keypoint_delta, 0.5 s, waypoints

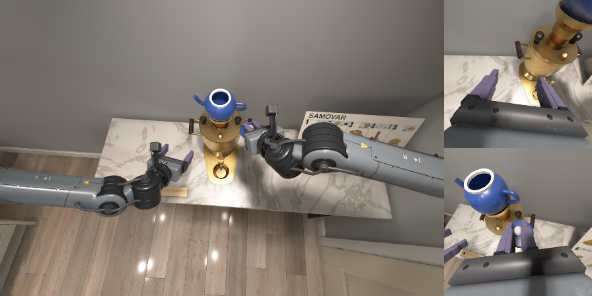R 87 565 287, -24 67 70, 94 0 33, 17. L -148 659 240, 20 64 74, 96 0 -27, 80. Base. Head 5 69. Camera 915, 0 93 36, 100 0 0

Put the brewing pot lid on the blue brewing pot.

R445405547507501501474501492 L500500500 E500500
